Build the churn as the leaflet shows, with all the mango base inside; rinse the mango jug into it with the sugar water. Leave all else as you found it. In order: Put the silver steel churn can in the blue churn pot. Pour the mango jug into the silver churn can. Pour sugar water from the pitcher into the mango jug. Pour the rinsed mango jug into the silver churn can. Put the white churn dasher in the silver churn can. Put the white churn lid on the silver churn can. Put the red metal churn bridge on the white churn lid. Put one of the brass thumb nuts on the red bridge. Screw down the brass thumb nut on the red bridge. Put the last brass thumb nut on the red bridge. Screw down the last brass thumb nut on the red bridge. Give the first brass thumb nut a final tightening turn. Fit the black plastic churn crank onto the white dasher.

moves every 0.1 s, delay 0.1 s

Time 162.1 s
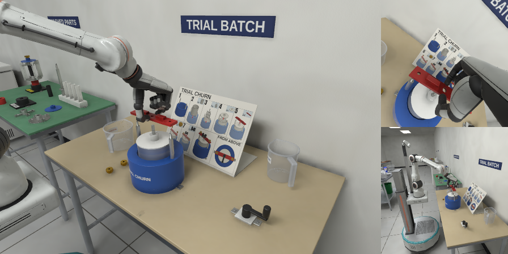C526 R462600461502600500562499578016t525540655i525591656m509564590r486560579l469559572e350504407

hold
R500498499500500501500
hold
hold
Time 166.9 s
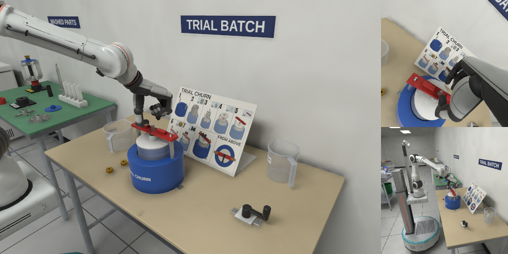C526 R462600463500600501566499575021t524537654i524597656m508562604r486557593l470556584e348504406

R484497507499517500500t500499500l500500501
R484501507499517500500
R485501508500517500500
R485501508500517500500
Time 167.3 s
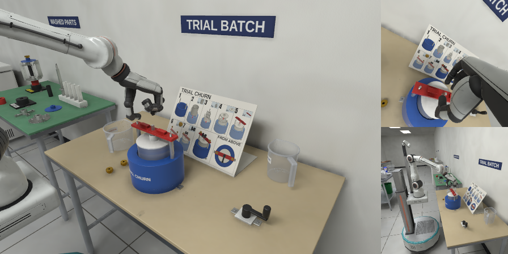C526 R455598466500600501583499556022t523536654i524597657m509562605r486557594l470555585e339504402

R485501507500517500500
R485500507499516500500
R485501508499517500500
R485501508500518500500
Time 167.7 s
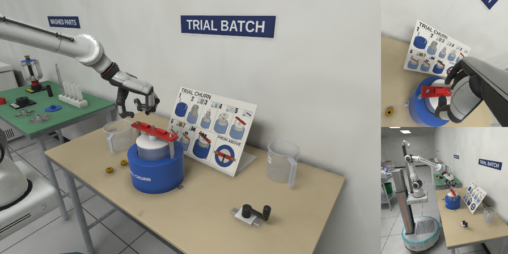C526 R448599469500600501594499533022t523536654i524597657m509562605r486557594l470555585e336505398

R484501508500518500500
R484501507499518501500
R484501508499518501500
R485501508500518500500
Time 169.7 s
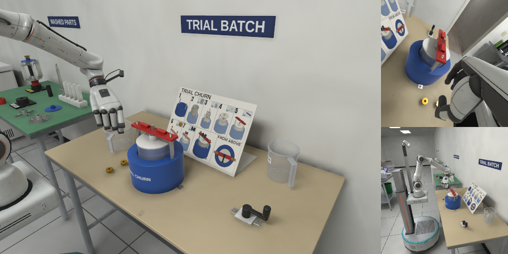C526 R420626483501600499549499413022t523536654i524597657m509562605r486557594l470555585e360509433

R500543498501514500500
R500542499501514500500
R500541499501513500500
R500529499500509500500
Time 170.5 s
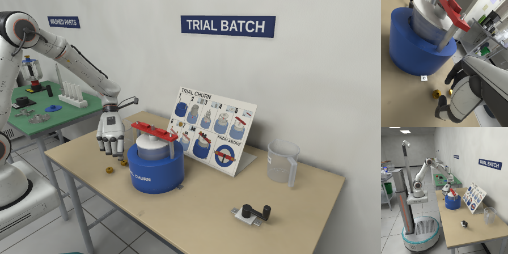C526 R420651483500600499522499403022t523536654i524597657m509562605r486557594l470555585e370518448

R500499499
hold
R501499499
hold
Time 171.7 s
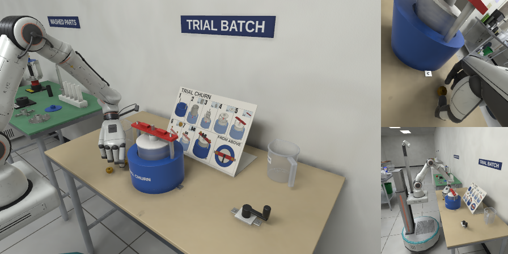C526 R420662483500600500524500403022t523536654i524597657m509562605r486557594l470555585e373522453

hold
hold
Rt501503501i500497500
Rt501505500i500495500
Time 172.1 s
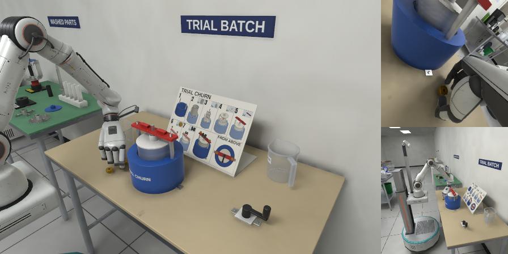C526 R420662483500600500524500403022t523536654i524597657m509562605r486557594l470555585e373522453

Rt501505500i501495500
Ri500495500
Rt500502500i501494500
Ri500495500
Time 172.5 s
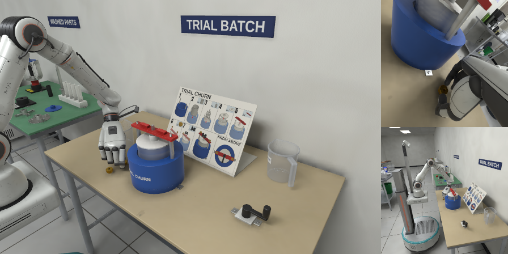C526 R420662483500600500524500403014t524541655i524591657m509562605r486557594l470555585e373522453

Rt500502500i501494500
Rt500499500i500499499
Rt500506497i501493496m500500498r500500498l500500498
Rt501513494i502487492m500499495r500500496l501500496
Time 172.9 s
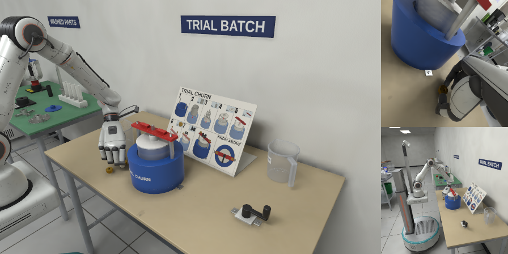C526 R420662483500600500524500403012t524541655i525588657m509562605r486557594l470555585e373522453

Rt502519492i503482491r500500496
Rt502517493i503484492m500500495r500500496l501501496
Rt502518493i503482492m500500495r500500496l501501496
Rr500500496
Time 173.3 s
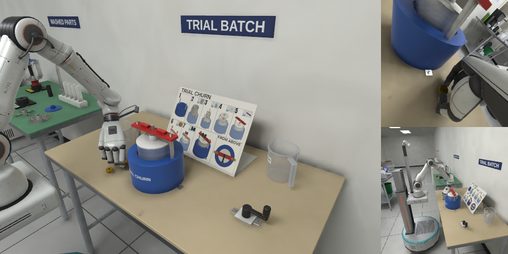C526 R420662483500600500524500403009t525543654i525587656m509561599r486557589l470556580e373522453

Rm500500496r500501496l500501497
R500498499m500500496r500501496l500501497
R500492499
R500483499500499500500m500501496r500501496l500501497
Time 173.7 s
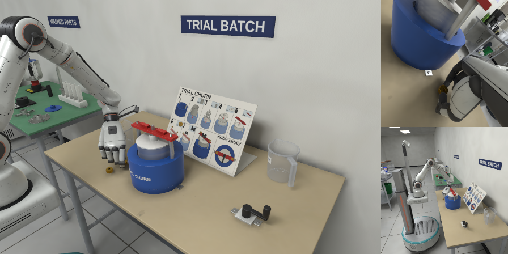C526 R420661483500600500524500403009t525543654i525586657m509561594r486558584l470557576e372521452

R500471500500494500500
R500460500500488500500
R500452499500484499500m500502498r499502498l500501498
R500449499499483500500
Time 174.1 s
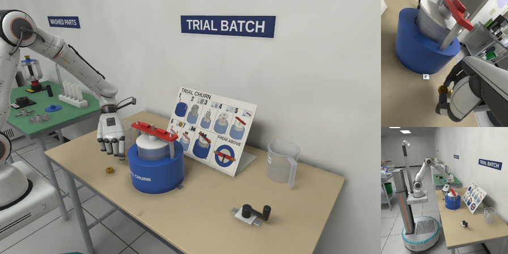C526 R420647483500600501537501407010t525543654i525586657m509562591r486558581l469558573e365513441

R500446499499482500500
R500447499499482500500
R501450499500482500500
R503453498500482500500
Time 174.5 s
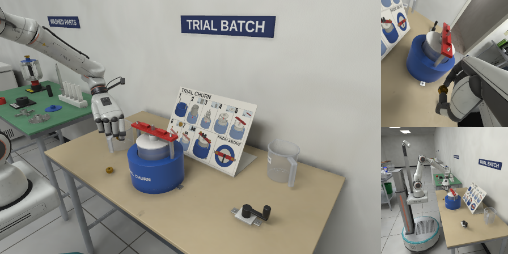C526 R420624483500600500561501421011t525543654i525586657m509564589r486560580l469559572e355506424

R504459496499482499500
R506464496499482499500
R508470495500482500500
R510475494500482500500
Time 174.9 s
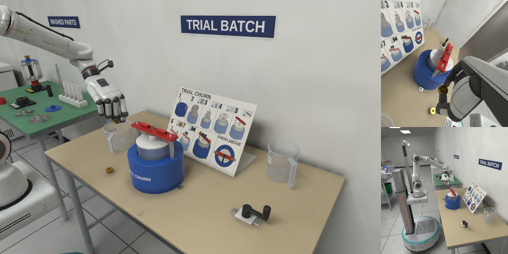C526 R422607482500600500581500441011t525543654i525586657m509564589r486560580l469559572e348504410

R512480493500482500500
R513485492500482500500
R515490490500482500500
R516494490500482499500
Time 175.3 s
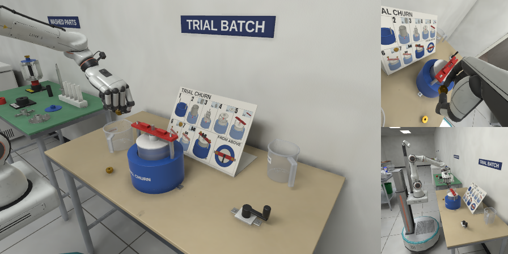C526 R428599479499600500594501466011t525543654i525586657m509564589r486560580l469559572e343504400

R517498489500482499500
R518499489501482499500
R518499489501482499500
R518500489501482500500
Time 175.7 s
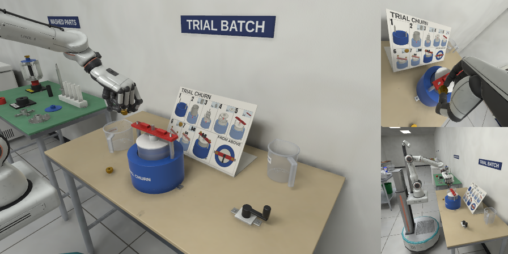C526 R435598474500600500600500494011t525543654i525586657m509564589r486560580l469559572e337505396

R518500489501482500500
R518500489501482500500
R518500489501482499500
R518500489501482499500
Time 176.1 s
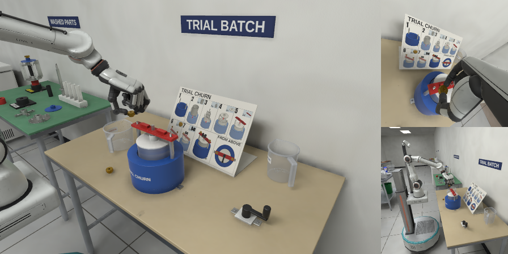C526 R443598469499600499597501523011t525543654i525586657m509564589r486560580l469559572e334505397

R517499490501484500500
R516499490501485500500
R516500490501485500500
R516500490500484499500
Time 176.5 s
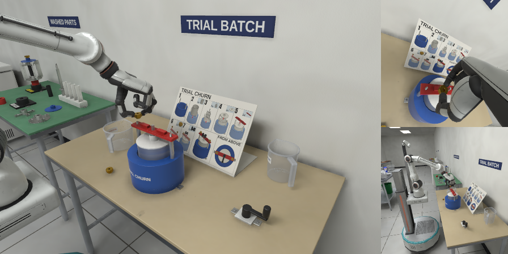C526 R451598465499600500589501546011t525543654i525586657m509564589r486560580l469559572e337504401

R517500490500483499500
R517500490501483500500
R518499490501482500500
R517499489500482500500
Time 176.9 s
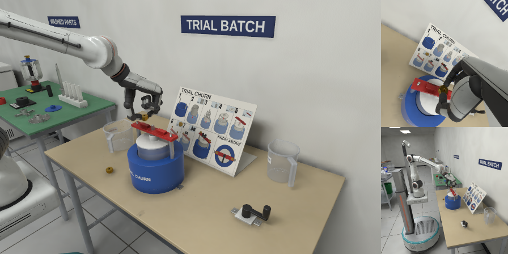C526 R459598461500600500573500568011t525543654i525586657m509564589r486560580l469559572e345504405

R517500489500482500500
R518500489501482500500
R518500489501482500500
R518500489500482500500
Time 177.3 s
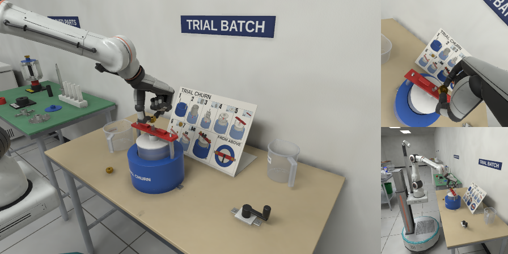C526 R467598456500600500552500586011t525543654i525586657m509564589r486560580l469559572e358505408

R518500489500482501500
R517500489500481501500
R517500489500482500500
R518500490500482500500
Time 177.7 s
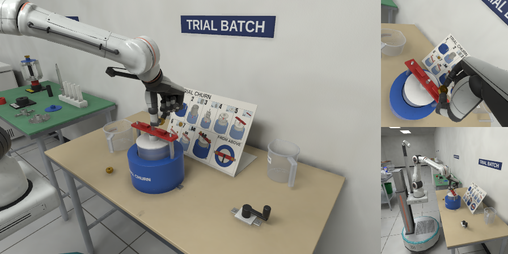C526 R475598451500600500525500597011t525543654i525586657m509564589r486560580l469559572e374508408

R515505491500485500500
R508517494500490501500
R502520498
R500511500499499500500
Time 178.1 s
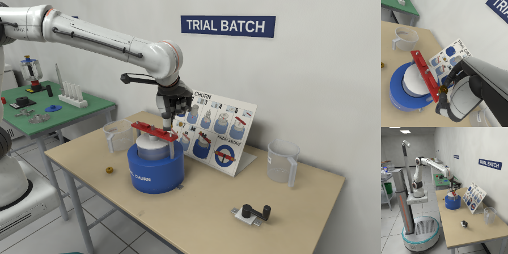C526 R480603448500600500506500600011t525543654i525586657m509564589r486560580l469559572e385512408

hold
hold
R499499499
hold
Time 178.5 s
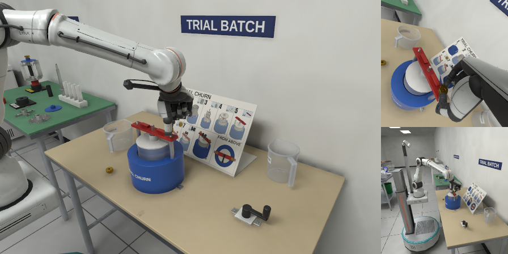C526 R480604448500600500505500600011t525543654i525586657m509564589r486560580l469559572e385512408

hold
R498499500
hold
hold
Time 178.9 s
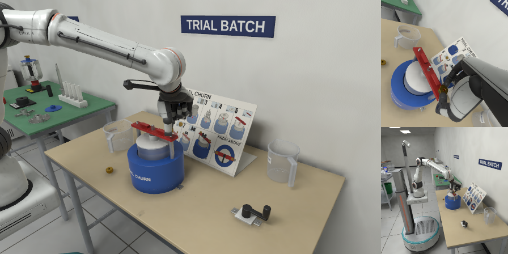C526 R480604448500600500505500600011t525543654i525586657m509564589r486560580l469559572e385512408

hold
R502501501502500500500
R504502502503500500500
R503503502503500500500
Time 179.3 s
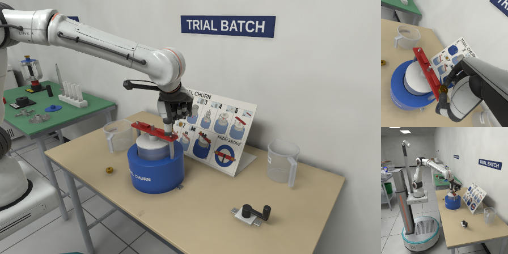C526 R481605449500600501506499600011t525543654i525586657m509564589r486560580l469559572e386513408

R501504502
R500506501501500500500
R499507501500501500500
R499507501500507500500
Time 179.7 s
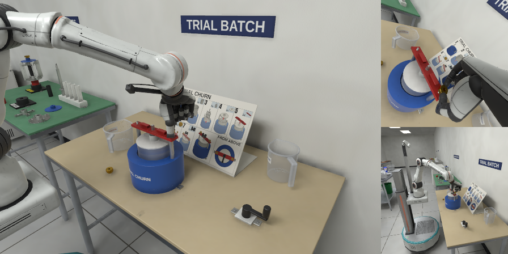C526 R482606449500600503506497600011t524543654i525586656m509564589r486560580l469559572e387514408

R500504501500513500500
R501503500500515500500
R500503500500516500500
R500503500500516499500
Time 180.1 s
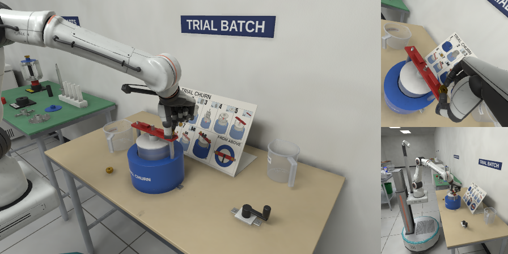C526 R482607449500600503524497597011t524542653i525585656m509564589r486560580l469559572e380511408

R500503499500516499500
R500503499500516500500
R500503499500516500500
R500503499501516499500
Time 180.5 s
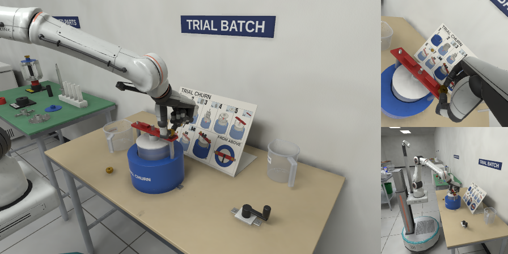C526 R482607448501600503547497588011t524543653i525585656m509564589r486560580l469559572e373508408

R500503499501515499500
R501503499500510500500
hold
hold
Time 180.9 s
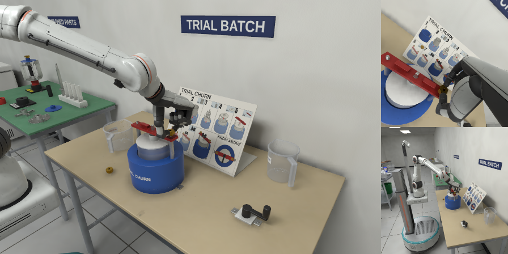C526 R482607448502600503562496579011t524543653i525585656m509564589r486560580l469559572e369507408

R501502500t502514495i502487494r500501500
R500500500t501505498i501495498
R499501501498500501500t500499500i500501500r500499500
R497503501497500501500t500499500r500499500
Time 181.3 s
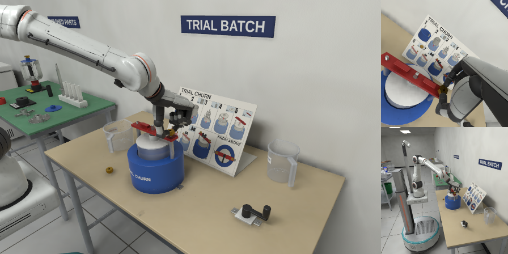C526 R482607448502600503562497579012t525542653i525586656m509564589r486560580l469559572e369507408

R496503498498500501500t500498500i500502500
R496502493t500498500i500502500
R500501488t499496500i499503500
R505501486t499498500
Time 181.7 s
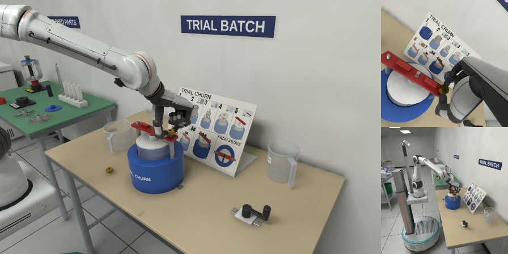C526 R481607447500600500562500579017t524540653i525592657m509564589r486559580l469559572e368507408

R510501493t500501500i500499499
R511500502t500501500
R506499504t500501500i500501499m500499503r500499502l500499502
R501499502t500500501i500502500m500499508r500499505l500499504
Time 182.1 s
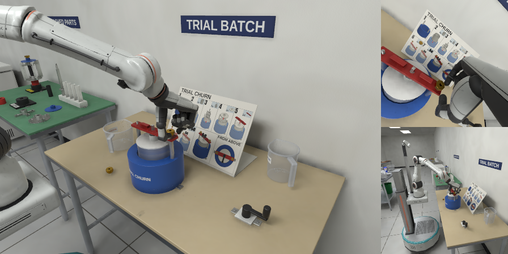C526 R485608445500600500562500579017t524539653i524591656m509564589r486559580l469559572e372508408

Rm500499508r500499505l500497508
Rm500500509r500499510l501499506
Rm500499508l501499503
Rm500499507r500499506l501500502
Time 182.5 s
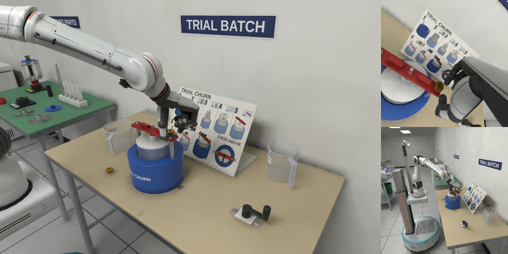C526 R485608445500600500562500579018t524539654i524593656m509563599r486558588l469557579e372508408

Rr500500503l500500502
R499499501r500500502
Rm500500501l500500502
Rl501500502
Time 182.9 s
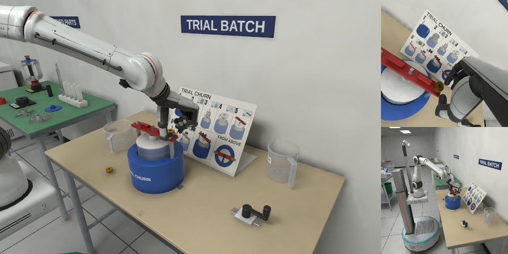C526 R485608445500600500562500579017t524539654i524594656m509562605r486557593l469557581e372508408

hold
Rl501499502
R500499503
R502499508
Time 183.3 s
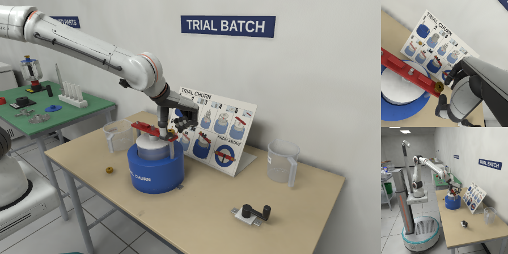C526 R485608445500600500562500579017t524539654i524594656m509562605r486557593l470556584e372508408

R500500513
R494500514
R487500514t502503500
R482500514t506506499
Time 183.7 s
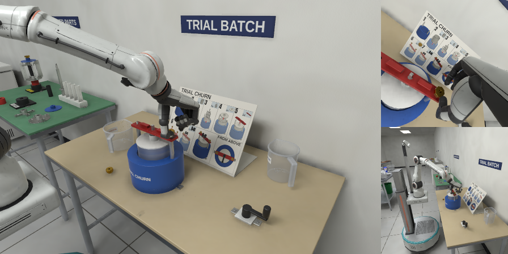C526 R485607449501600500561500579023t519534655i524594656m509562605r486557593l470556584e371507409

R482500510t508509498
R485501502t507511498
R489500493t503509498
R492499487t500502499
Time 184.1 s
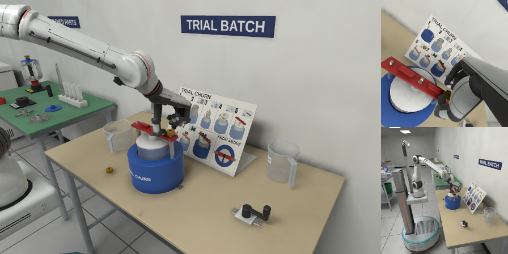C526 R478608452501600500562500579015t526541654i524594656m509562605r486557593l470556584e365506408

R497500485t498498500
R505500485
R511500487t498497501
R515500487
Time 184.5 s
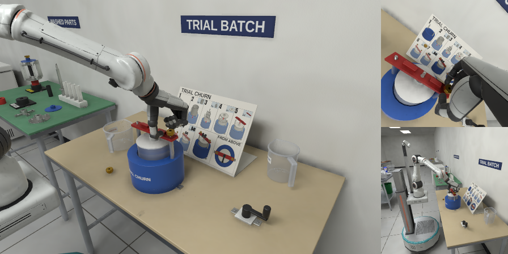C526 R478607447501600500561499579018t525541654i524598657m509562605r486557593l470556584e366506408

R515500492i500495499
R514500500i500495498
R511500508i500498499
R507499513i499500500
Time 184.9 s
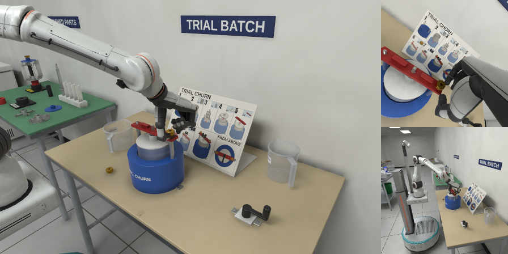C526 R485608445500600500562500579017t524539655i524593656m509562605r486557593l470556584e373508408

R500499514i500501501
R493499514
R487499514
R482500514t505505499
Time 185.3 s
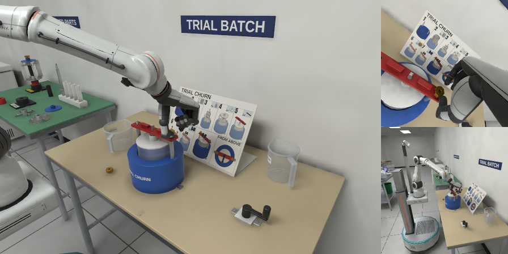C526 R485607449500600500561500579022t518534655i524594657m509562605r486557593l470556584e371507409

R481500510t508508499
R484500503t508510498
R488500494t504509498
R492499488t501503499
